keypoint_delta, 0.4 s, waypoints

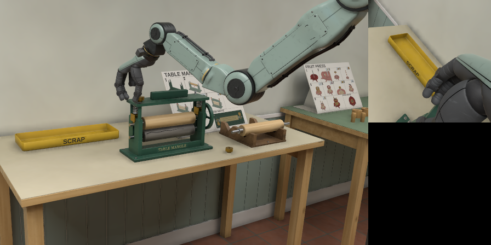R -175 327 1488, 0 100 0, -80 0 60, 34, tips 21 33 148, 30 86 150, 8 86 150, -13 48 80. Base. Camera 558, 1 27 96, 100 -5 0

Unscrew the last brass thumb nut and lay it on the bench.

R526502506506499494493499504t499492501i500500500m500500500r500500500
